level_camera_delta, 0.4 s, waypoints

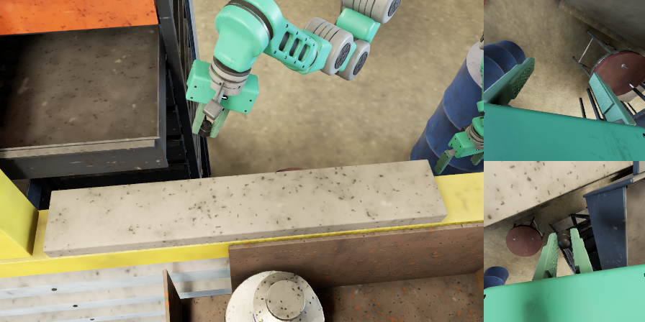R -74 671 481, -34 93 -16, -94 -34 2, 23. L 599 1070 654, 0 100 0, -97 0 -26, 104. Base. Camera 2043, 0 85 53, 100 1 0

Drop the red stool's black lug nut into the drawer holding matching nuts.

R456422503497505502495 L500500500500500500500
